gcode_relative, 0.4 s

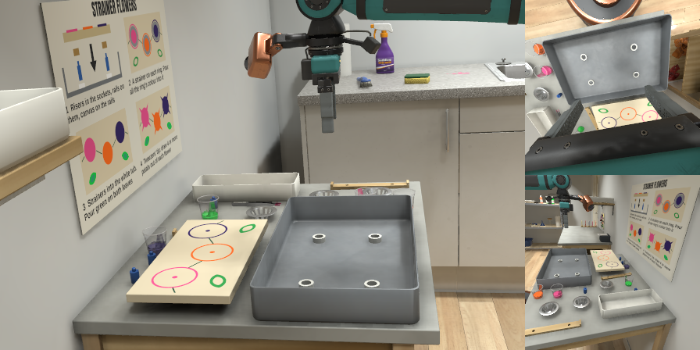R 534 -107 298, 0 1 -100, 6 100 1, 110. Camera 543 1062 550, 10 -95 -29, -99 -8 -8

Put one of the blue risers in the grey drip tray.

G91 G1 X-0.1 Y-91.3 Z31.1 A0.1 B0.2 C-1.1 S110.0
